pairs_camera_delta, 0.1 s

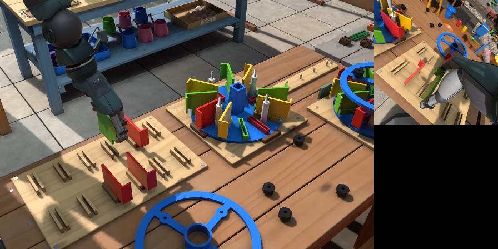R -179 -8 916, -12 55 83, 67 66 -34, 87, tips 15 -4 124, 21 99 126, 4 97 126. Base. Camera 680, 0 -77 -64

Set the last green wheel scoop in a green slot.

position x=+6 y=-37 z=-29 rotation rx=+1.0 ry=+0.5 rz=+1.4 grip=-15 thumb thumb_x=+1 thumb_y=+20 thumb_z=+2 index index_x=-1 index_y=-13 index_z=+3 middle middle_x=+0 middle_y=-5 middle_z=+0 | base forward=+0 left=+0 turn_left=+0.0
